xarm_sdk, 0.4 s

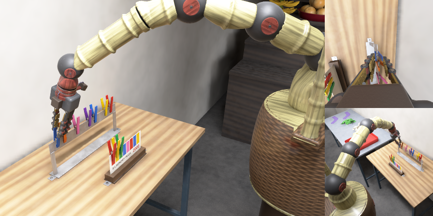R 719 555 199, 34 7 -94, 92 21 34, 25. Camera -226 1058 819, 59 -66 -46, -74 -67 3
arm.set_servo_cartesian([719.4, 554.9, 198.9, 159.8, 0.2, 102.7])
arm.set_gripper_position(160)

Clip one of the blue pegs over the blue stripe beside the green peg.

arm.set_servo_cartesian([720.8, 555.7, 198.2, 159.8, 0.2, 102.7])
arm.set_gripper_position(0)
